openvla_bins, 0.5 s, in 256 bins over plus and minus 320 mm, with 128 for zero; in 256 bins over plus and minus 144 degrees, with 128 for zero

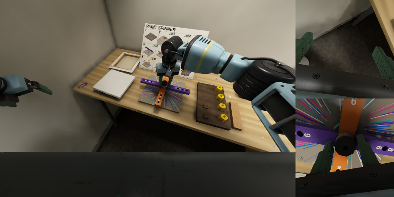R 101 -92 589, 0 60 80, -100 6 -5, 44. L -461 -4 395, -22 24 95, 86 -41 30, 110. Base. Head 0 53. Camera 505, 0 -60 -80

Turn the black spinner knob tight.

128 128 128 128 119 116 64 128 128 128 128 128 128 255 128 128 128 128 128
